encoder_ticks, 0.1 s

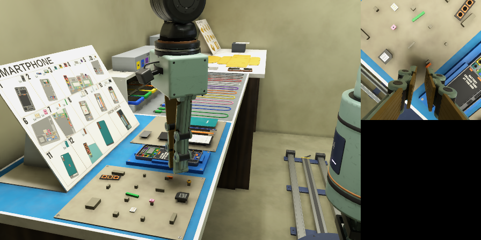R joints -37 35 122 -2 23 0, 540 377 855, 1 -1 -100, 62 -78 1, 18. Torso joints 78. Camera 363 976 1181, 26 -90 -35, -96 -27 -1
1628,2449,3438,2024,2305,2050,18,78

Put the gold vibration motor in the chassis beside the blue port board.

1609,2458,3444,2050,2292,1982,18,78
